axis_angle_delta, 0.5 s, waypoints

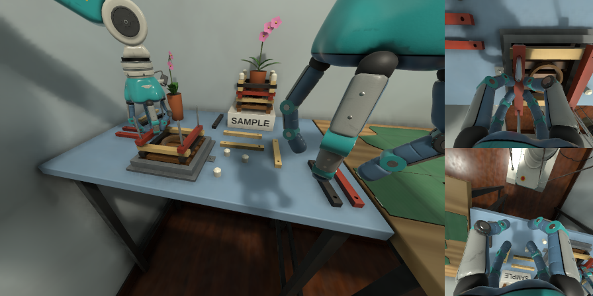R 301 -59 164, 1 0 -100, 50 86 1, 44, tips 0 -28 123, 28 0 123, 0 29 123, -28 0 123. L 474 272 75, -1 1 -100, 71 -71 -1, 20, tips 0 17 122, 17 0 121, 0 -17 122, -17 0 122. Base. Head 12 33. Camera 164 19 246, 82 18 -54, 22 -98 0

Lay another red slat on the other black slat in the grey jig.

right position: 0.0 0.0 0.0; gripper: 4.4; index: 0.1 0.0 0.0; middle: 0.0 0.0 0.0; ring: 0.0 0.0 0.0
left position: 0.1 0.0 -0.4; rotation: -0.16 -0.94 0.31 0.2; gripper: 0.5; thumb: 0.0 -0.7 -0.3; index: -0.9 0.1 -0.4; middle: 0.0 1.0 -0.4; ring: 1.0 0.1 -0.4
base: 0.0 0.0 0.0
head: -0.1 0.0
